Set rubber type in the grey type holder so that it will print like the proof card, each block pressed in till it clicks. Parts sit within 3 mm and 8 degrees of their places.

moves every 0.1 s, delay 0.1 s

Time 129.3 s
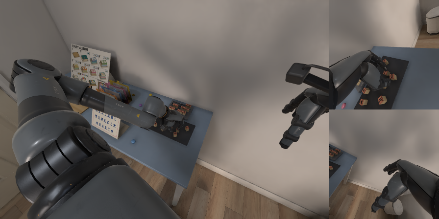C546 R573560298500600500565500576096t517487622i529606623m506607625r482607621e616526213 L515638353500600501407500463011t517473623i525434624m506456574r487460567e414547329

L500505500499501500500
L500503500
L500501500
hold
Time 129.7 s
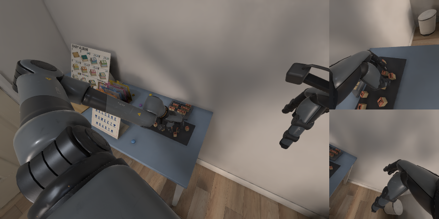C546 R573560298500600500565500576096t517487622i529606623m506607625r482607621e616525213 L515639353500600500406500465011t517473623i525434624m506456574r487460567e414548329

hold
L502506499500501500500
L504513499500502500500
L503515500
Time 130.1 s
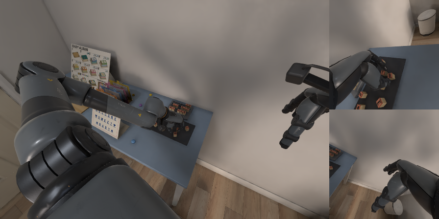C546 R573560298500600500565500576096t517487622i529606623m506607625r482607621e616526213 L516642353500600500406500466011t517473623i525434624m506456574r487460567e415552330

L501512500t500498500i500501500
L500508500t500496500i500503500
L499504500
Lt500497500i500503500
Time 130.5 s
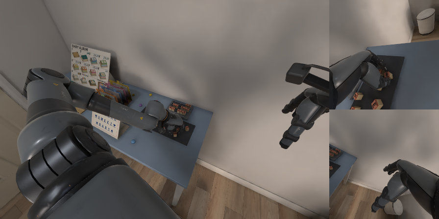C546 R573560298500600500565500576096t517487622i529606623m506607625r482607621e616525213 L516646353500600500406500467007t517470623i525437624m506456574r487460567e415555330

Lt500497500i500503500
Li500503500
L500498500t501495499i500505499
L500491500t502483494i499517493m500500498r500500497
